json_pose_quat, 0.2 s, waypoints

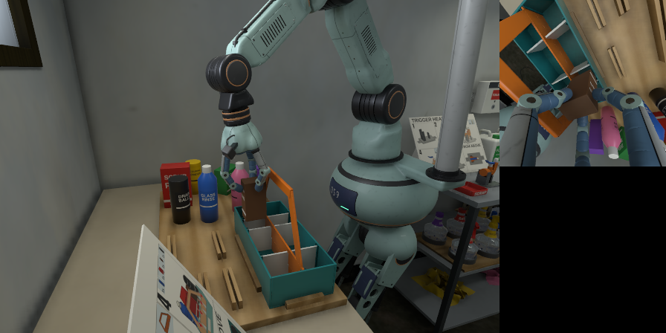R 443 144 198, -18 0 -98, 49 -87 -9, 36, tips 0 -27 146, 21 12 146, -23 13 146. Base. Camera 616 726 455, -27 -90 -33, -96 29 0
{"arm": {"position": [0.443, 0.144, 0.198], "rotation": [0.022, -0.963, -0.254, 0.086], "gripper": 0.036, "thumb": [0.000, -0.027, 0.146], "index": [0.021, 0.012, 0.146], "middle": [-0.023, 0.013, 0.146]}, "base": [0.000, 0.000, 0.000]}

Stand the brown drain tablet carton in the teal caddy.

{"arm": {"position": [0.439, 0.143, 0.194], "rotation": [0.022, -0.962, -0.256, 0.087], "gripper": 0.022, "thumb": [0.000, -0.017, 0.142], "index": [0.014, 0.007, 0.143], "middle": [-0.013, 0.004, 0.141]}}
